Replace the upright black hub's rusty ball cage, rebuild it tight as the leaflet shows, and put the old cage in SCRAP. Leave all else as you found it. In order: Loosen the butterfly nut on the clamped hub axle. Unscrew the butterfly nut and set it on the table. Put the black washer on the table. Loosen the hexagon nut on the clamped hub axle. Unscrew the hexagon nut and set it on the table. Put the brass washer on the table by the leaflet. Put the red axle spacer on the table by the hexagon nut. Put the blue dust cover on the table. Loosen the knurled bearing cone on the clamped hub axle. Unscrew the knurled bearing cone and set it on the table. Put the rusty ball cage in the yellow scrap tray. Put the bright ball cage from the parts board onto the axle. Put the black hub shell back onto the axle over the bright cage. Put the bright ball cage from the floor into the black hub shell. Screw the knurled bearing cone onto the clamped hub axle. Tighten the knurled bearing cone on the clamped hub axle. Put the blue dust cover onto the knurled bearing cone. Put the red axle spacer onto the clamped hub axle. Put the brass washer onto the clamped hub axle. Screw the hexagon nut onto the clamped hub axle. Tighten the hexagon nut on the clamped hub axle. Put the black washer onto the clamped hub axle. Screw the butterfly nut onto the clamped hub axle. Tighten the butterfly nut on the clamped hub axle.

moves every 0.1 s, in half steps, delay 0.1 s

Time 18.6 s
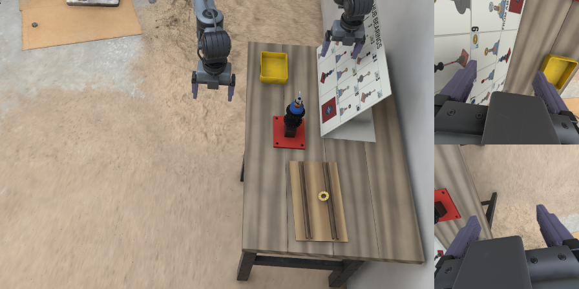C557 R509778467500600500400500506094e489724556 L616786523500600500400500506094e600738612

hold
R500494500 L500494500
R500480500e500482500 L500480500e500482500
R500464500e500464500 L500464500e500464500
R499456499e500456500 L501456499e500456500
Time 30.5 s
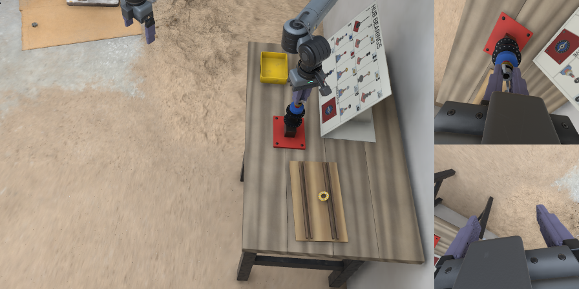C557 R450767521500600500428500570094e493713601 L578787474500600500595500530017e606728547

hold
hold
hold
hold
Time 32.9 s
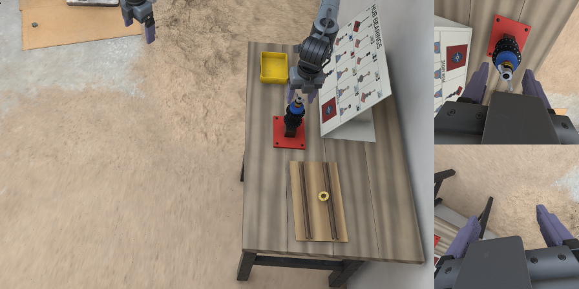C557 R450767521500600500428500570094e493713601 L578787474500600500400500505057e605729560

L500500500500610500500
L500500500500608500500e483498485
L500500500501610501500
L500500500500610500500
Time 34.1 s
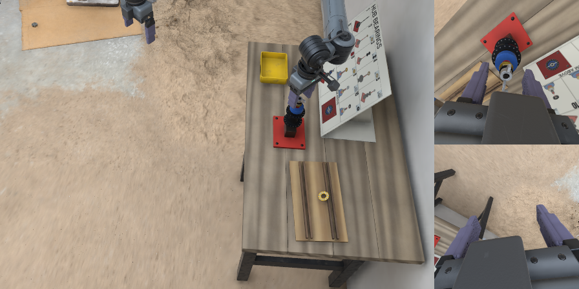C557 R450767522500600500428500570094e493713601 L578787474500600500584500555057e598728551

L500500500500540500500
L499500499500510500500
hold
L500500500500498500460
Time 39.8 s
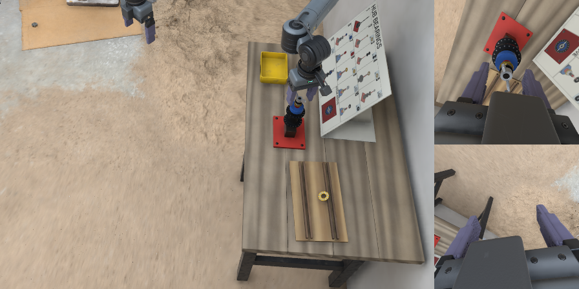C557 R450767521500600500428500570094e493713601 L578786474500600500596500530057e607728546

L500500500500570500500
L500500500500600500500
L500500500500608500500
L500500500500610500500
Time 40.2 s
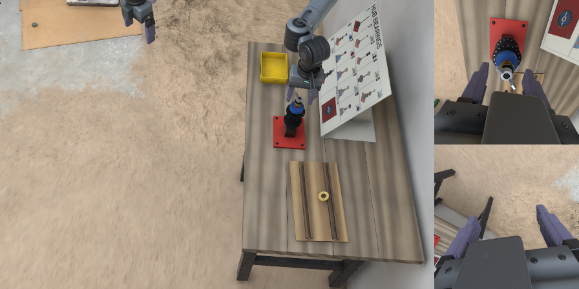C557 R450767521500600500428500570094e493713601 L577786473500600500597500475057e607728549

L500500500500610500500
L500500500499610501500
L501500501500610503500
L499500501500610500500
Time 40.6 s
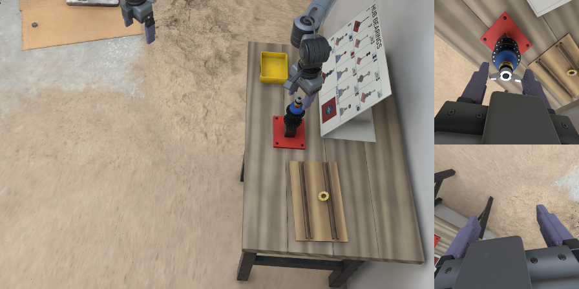C557 R450767521500600500428500570094e493713601 L578786474500600500546500411057e607729554

L500500500500608500500
L501500499500608500500
L500500500500610500500
L500500500500610500500
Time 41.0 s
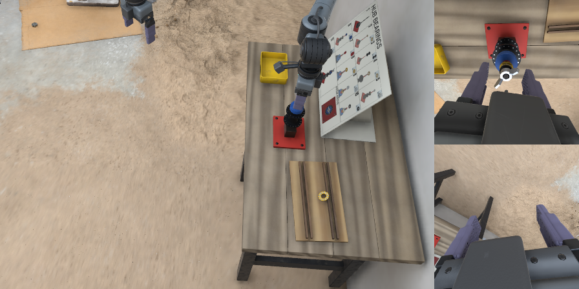C557 R450767521500600500428500570094e493713601 L578786473500600500465500406057e607729558

L500500500500610500500
L500500500500610500500
L499500501501610501500
L499500499501610501500
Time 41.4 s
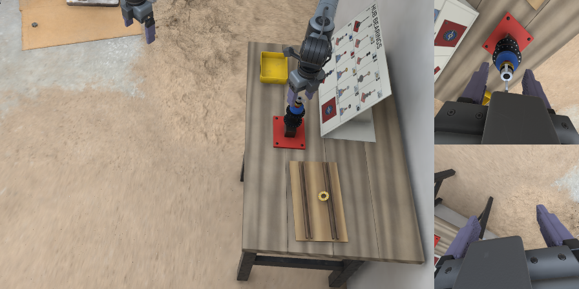C557 R450767521500600500428500570094e493713601 L578787474500600500407500464057e606729560

L499500499500610500500
L500500500500610500500e486500491
L501500501500608500500
L500500500500610500500
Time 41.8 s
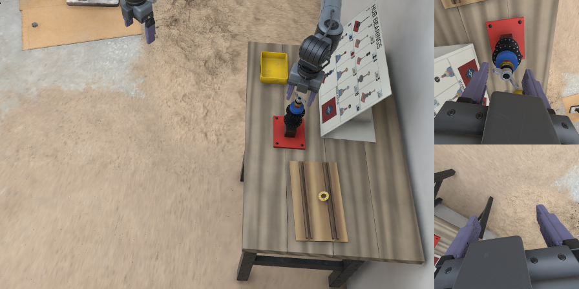C557 R450767521500600500428500570094e493713601 L578786474500600500411500545057e603729559

L500500500500610500500
L499500499500608500500
L500500500500610500500
L500500500500610500500
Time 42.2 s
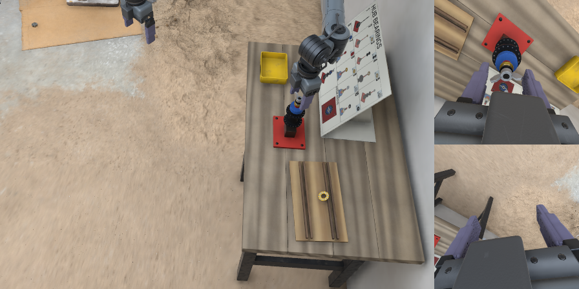C557 R450767521500600500428500570094e493713601 L577787474500600500473500596057e601729556

L500500500500610500500
L500500500501610499500
L500500500501610499500e488498484
L500500500500610500500e494500497
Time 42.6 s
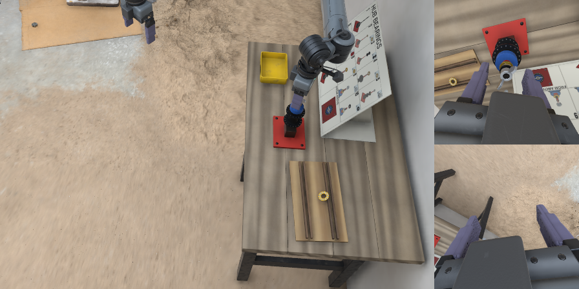C557 R450767521500600500428500570094e493713601 L578787473500600500554500584057e598728552

L500500500500610500500e500500503
L500500500500584500500
L500500500500540500500
L500500500500510500500
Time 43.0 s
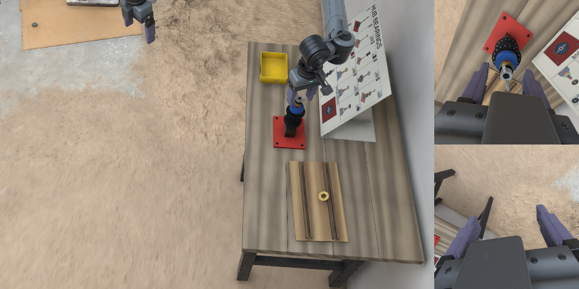C557 R450767521500600500428500570094e493713601 L578787473500600500595500531057e597728551

hold
L500500500500500500460
L500500500500500500460
L500500500500500500460
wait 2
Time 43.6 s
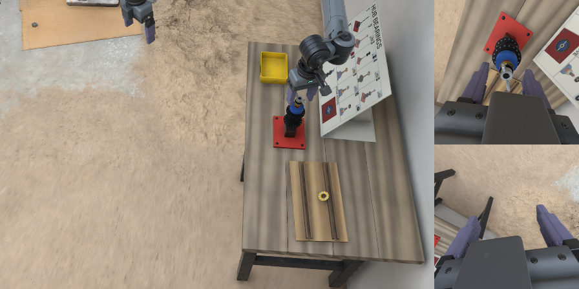C557 R450767521500600500428500570094e493713601 L578787473500600500596500529057e597728551

L500500500500498500460
L500500500500498500467
hold
hold
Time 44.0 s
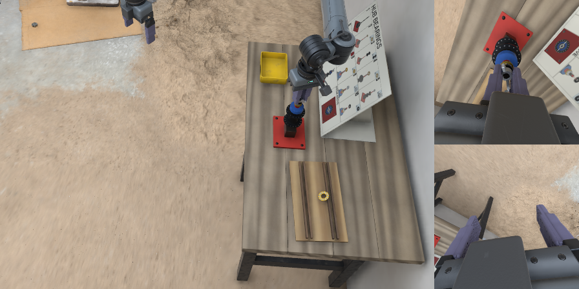C557 R450767521500600500428500570094e493713601 L578787473500600500595500530018e597728551

hold
L500500500500476500500
L500500500500432500500
L500500500500400500500
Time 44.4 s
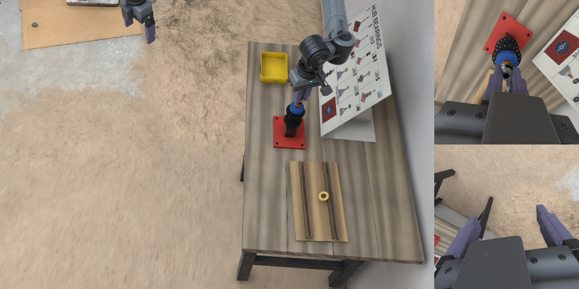C557 R450767521500600500428500570094e493713601 L578787473500600500593500537017e597728551

L500500500500390500500
L500500500500390500500
L500500500500390500500
L500500500500390500500
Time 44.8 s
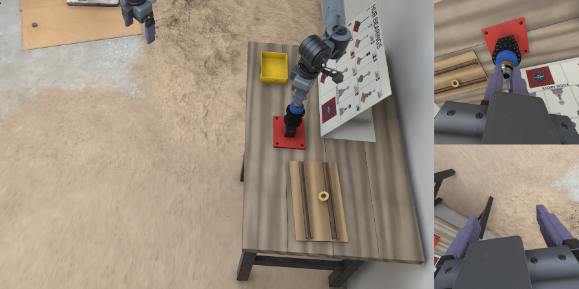C557 R450767522500600500428500570094e493713601 L578786474500600500539500592017e600729556

L500500500500390500500
L500500500500390500500
L499500499500390500500
L499500499500390500500
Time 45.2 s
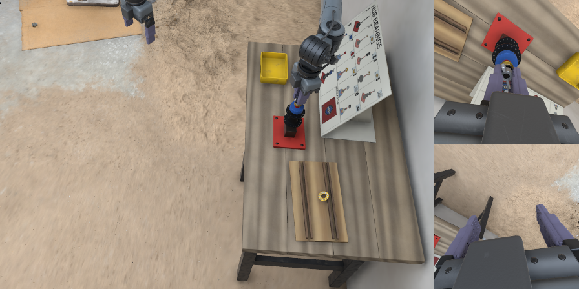C557 R450767521500600500428500570094e493713601 L578786474500600500458500591017e603729559

L499500499500392500500
L499500499500390500500
L499500499500390500500
L499500499500390500500
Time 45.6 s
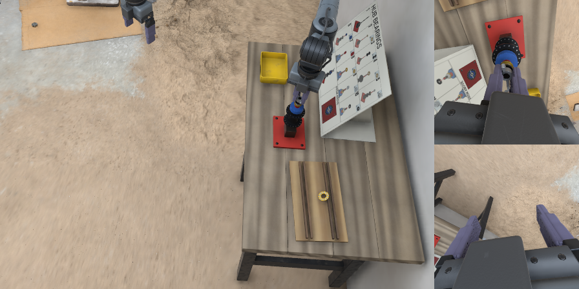C557 R450767522500600500428500570094e493713601 L578786474500600500402500519017e605729560

L500500500499390499500
L500500500499390499500
L500500500500390500500
L500500500500390500500
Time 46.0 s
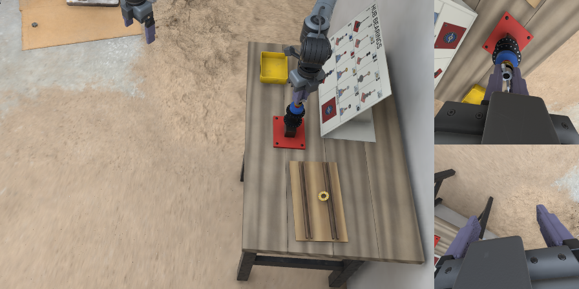C557 R450767521500600500428500570094e493713601 L578786474500600500414500449017e607729559

L500500500500390500500
L500500500500390500500
L500500500500390500500
L500500500500390500500
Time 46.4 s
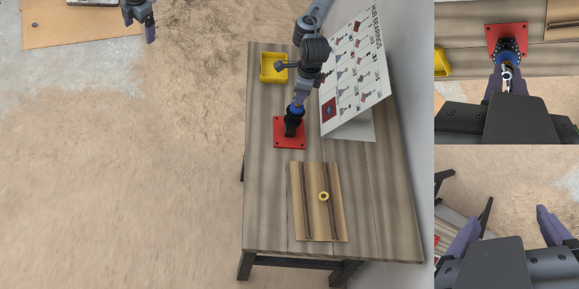C557 R450767521500600500428500570094e493713601 L577786474500600500481500402017e608729555

L500500500500390500500
L500500500500390500500
L500500500500390500500
L500500500500390500500e498498486
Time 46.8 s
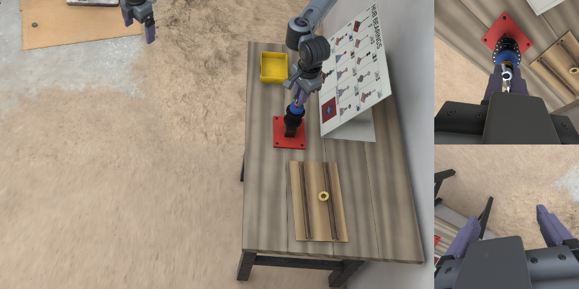C557 R450767521500600500428500570094e493713601 L577786474500600500568500427017e607728548

L500500500500390500500e499500499
L500500500500390500500e500500500
L500500500500390500500
L500498500500416500500e502498493
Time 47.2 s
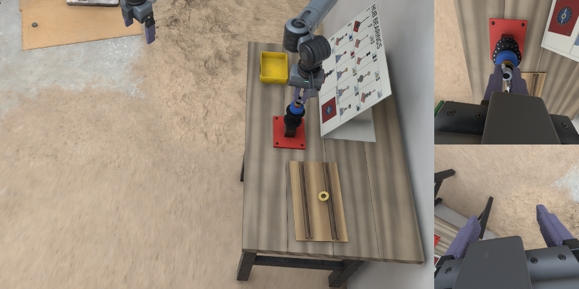C557 R450767521500600500428500570094e493713601 L578786474500600500600500502017e607728547

L500494500500460500500
L500494500500490500500
hold
hold
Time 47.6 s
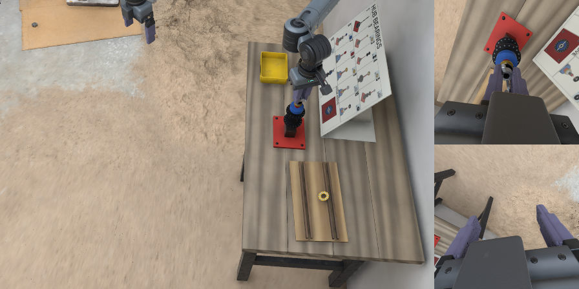C557 R450767521500600500428500570094e493713601 L578785474500600500596500530017e608728547

hold
L500484500500506500500
L500468503500516500500
L499466520500536500500
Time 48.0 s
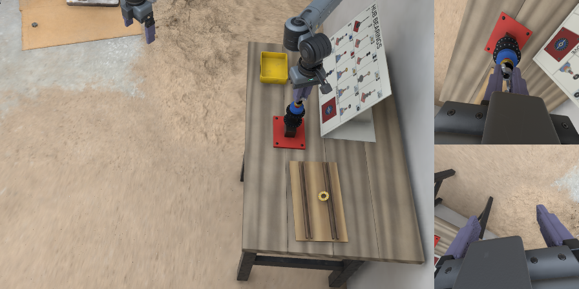C557 R450767521500600500428500570094e493713601 L577783474500600500596500526017e610728546

L497474538500556500500
L495492556500574500500
L495510565500586500500
L495526562501590501500
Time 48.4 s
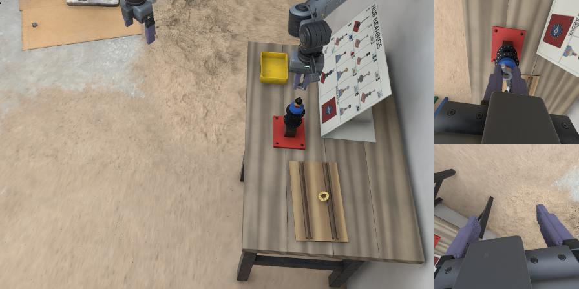C557 R450767521500600500428500570094e493713601 L577779483500600499598500480017e620727550

L495536554501590501500
L496546542500590500500
L497552535499590499500
L498554530500590500500
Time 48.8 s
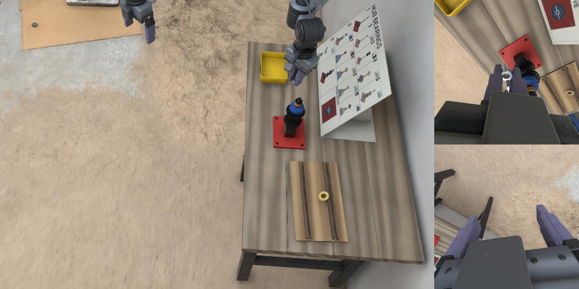C557 R450767521500600500428500570094e493713601 L576789495500600500556500417017e615727570

L498556524500590500500
L498558518499592501500
L500560514499590501500
L500562514500590500500
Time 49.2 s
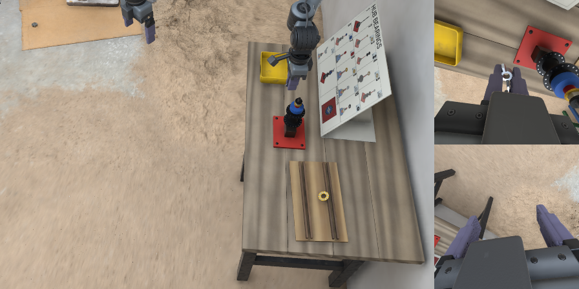C557 R450767521500600500428500570094e493713601 L575801499500600500499500400017e609727577

L500562511500592500500e511500500
L500564508500590500500
L500568506499590501500
L498570504500586503500
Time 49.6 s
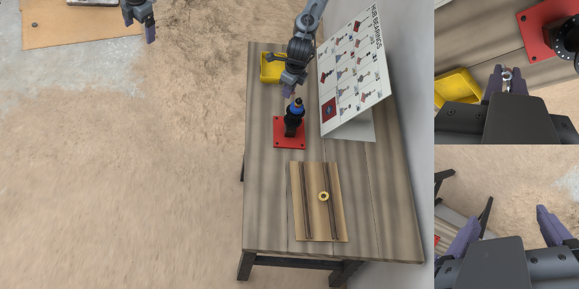C557 R450767521500600500428500570094e493713601 L575817501501600500429500430017e612727576

L498568504501576501500
L500560503500550500500
L501548501500522500500
L500532500
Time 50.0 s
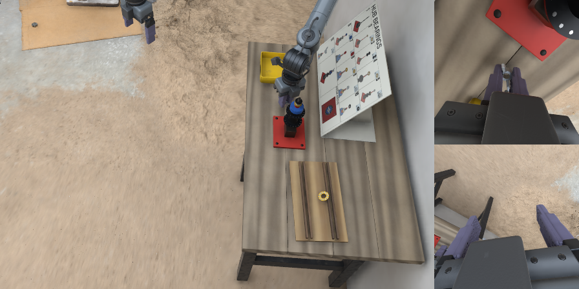C557 R450767521500600500428500570094e493713601 L575829502500600500408500462017e614728570

L500520500
L500510500
hold
hold
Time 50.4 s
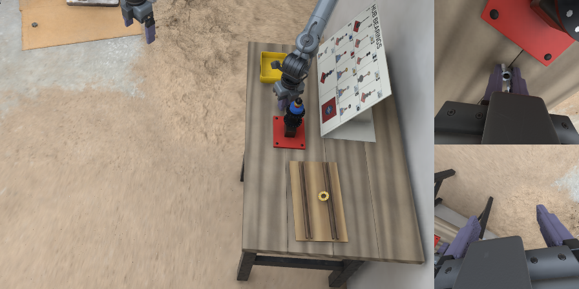C557 R450767521500600500428500570094e493713601 L575833502500600500407500463017e613728567

L500502500500500500514
hold
hold
hold
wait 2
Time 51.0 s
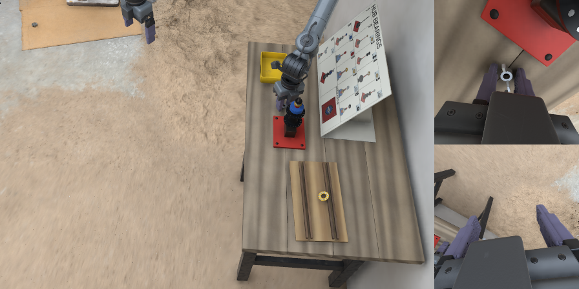C557 R450767521500600500428500570094e493713601 L575833502500600500407500463031e613728567

L499490499
L499472499
L500446500500512500506
L501420499500534500500
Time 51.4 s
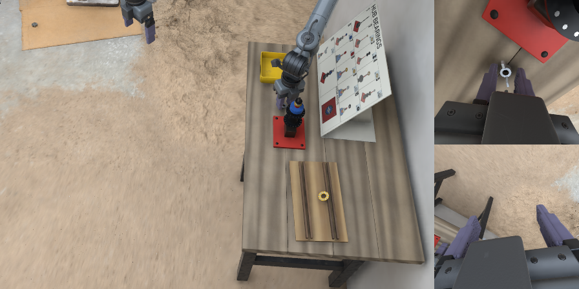C557 R450767521500600500428500570094e493713601 L575829502500600500407500464031e613728568

L502404496500552500500
L502400490500566500500
L502398484500576500500
L502398479500580500500
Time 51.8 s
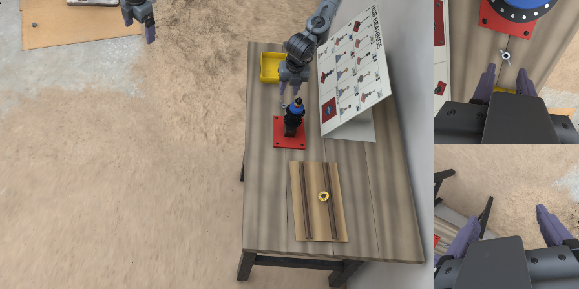C557 R450767521500600500428500570094e493713601 L575808500500600500400500505037e620726574

L504402469501582499500
L504408455501584499500
L503422439500582500500
L505440424500578500500
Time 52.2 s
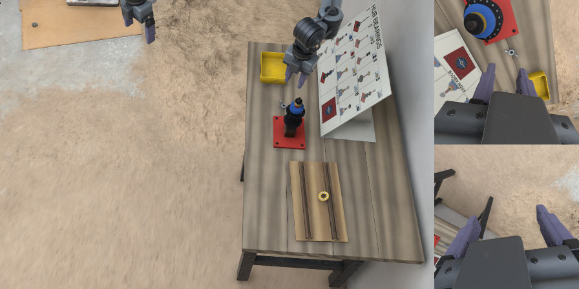C557 R450767521500600500428500570094e493713601 L576787492500600500421500562037e608727575

L508464418501570499500
L507490422500556497500
L505512444499542499500
L502530470500532500500
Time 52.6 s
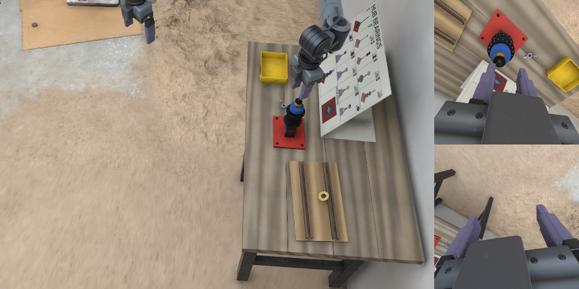C557 R450767521500600500428500570094e493713601 L577782476500600500459500591037e595728560

L500534492500520500500
L501526499
L501516501500500500463
hold
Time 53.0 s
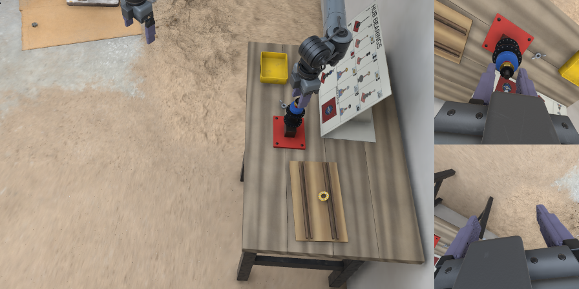C557 R450767522500600500428500570094e493713601 L578788473500600500471500596037e600729554

L499502501
hold
hold
hold
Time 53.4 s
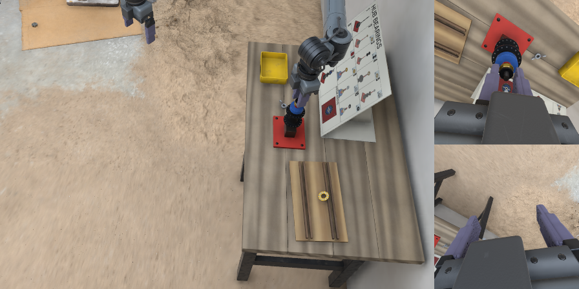C557 R450767521500600500428500570094e493713601 L578788474500600500470500596021e601729554

hold
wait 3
L499490499
L499478499500498500500
L500470500500490500500
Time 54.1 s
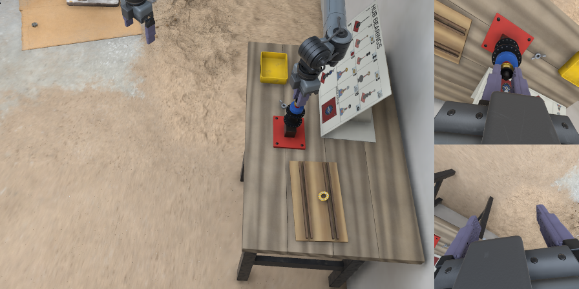C557 R450767521500600500428500570094e493713601 L578787474500600500470500595021e600729554

L503468503500482500500
L505476517500476500500e477498522
L510488537500466500500e490498539
L519504564500448500500e512498568
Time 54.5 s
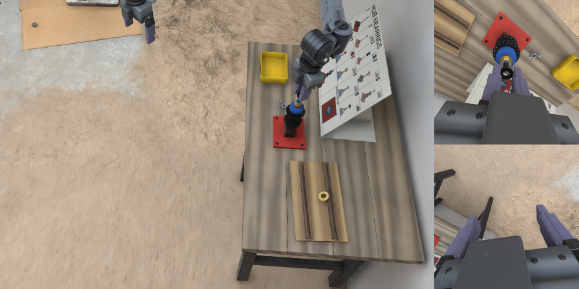C557 R450767521500600500428500570094e493713601 L578781476500600500456500590021e594728560

L524518581500432500500e534498586
L527536584500424500500
L523552577500426500500
L519570564500438500500
